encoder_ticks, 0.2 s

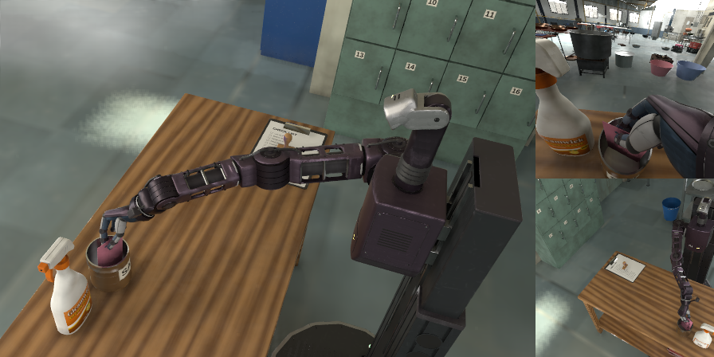R joints 82 -16 -82 28 56 -48 82, 684 183 913, 11 53 -84, 95 -30 -6, 0, tips 13 32 104, 20 42 105, 6 44 105, -9 36 47, -18 35 43. Torso joints 601. Camera 200 875 1901, 13 -73 -68, -96 -27 11
2986,1869,1111,2368,2682,1507,2982,0,13,32,104,20,42,105,6,44,105,-9,36,47,-18,35,43,601

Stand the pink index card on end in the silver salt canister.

2951,1834,1117,2284,2678,1560,2943,0,15,45,99,18,35,101,5,40,103,-9,37,46,-18,35,43,601
